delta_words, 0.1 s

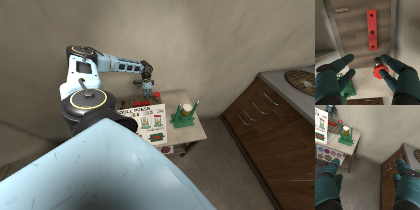R 524 301 -58, -11 58 81, 89 -31 34, 112, tips 19 -66 131, 19 66 131, -19 66 131, -19 -66 131. L -71 591 526, 0 100 -1, -4 1 100, 55, tips 18 36 131, 19 -35 131, -19 -35 131, -19 35 131. Base. Head 49 54. Camera 754, 0 81 58, 100 0 0

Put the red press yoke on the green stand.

R right 0 tipaway 0 L left 52 down 45 away 12 ccw 4m500500500r500500500 B500500500 E499500
